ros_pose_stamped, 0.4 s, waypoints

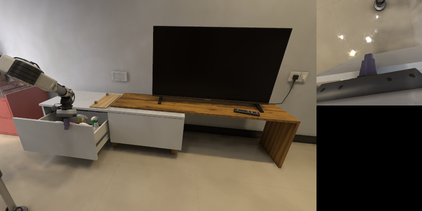R 493 -260 368, -35 -9 -93, -9 99 -6, 0. Base. Camera -245 -1027 905, 91 19 -38, 22 -98 3
pose: {position: {x: 0.4931, y: -0.2600, z: 0.3682}, orientation: {x: 0.037, y: -0.983, z: 0.038, w: 0.178}}
gripper: {position: 0.0000}
base: {forward: 0.0000, left: 0.0000, turn_left: 0.000}

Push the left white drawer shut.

pose: {position: {x: 0.5819, y: -0.2534, z: 0.3684}, orientation: {x: 0.034, y: -0.995, z: 0.035, w: 0.083}}
base: {forward: 0.0000, left: -0.0001, turn_left: 0.000}
